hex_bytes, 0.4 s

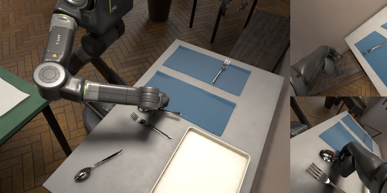R 46 751 578, -1 100 0, 41 0 91, 0, tips 17 35 105, 19 52 107, 7 44 72, -10 40 64, -21 39 58. L 425 523 1021, 0 100 0, -85 0 53, 39, tips 15 -20 124, 21 -74 125, 4 -74 125, -12 -75 122, -27 -77 109. Base. Camera 767, 1 75 66, 100 -1 0

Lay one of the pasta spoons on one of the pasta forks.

8008056C3800800800FFF8048108058057FF80D8028027CE8017FF7DF7FF80D7EC800800800800800800963800800800800800800800800800800800800800800800800800800
